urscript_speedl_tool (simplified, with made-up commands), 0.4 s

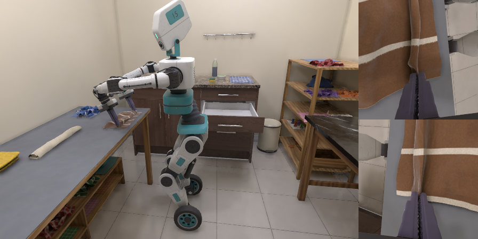R -390 539 1707, 38 92 -6, -91 38 16, 3. L -440 539 1386, 38 92 -7, 91 -39 -16, 3. Base. Camera 1351, -1 35 94, 100 2 0

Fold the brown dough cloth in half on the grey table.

right: speedl(in_tool([-0.001, 0.016, 0.024, -0.02, 0.00, 0.00]), a=5)
right: rq_move(244)
left: speedl(in_tool([-0.001, -0.014, 0.026, 0.03, 0.00, 0.00]), a=5)
left: rq_move(255)
set_base([0.000, 0.000, 0.000])
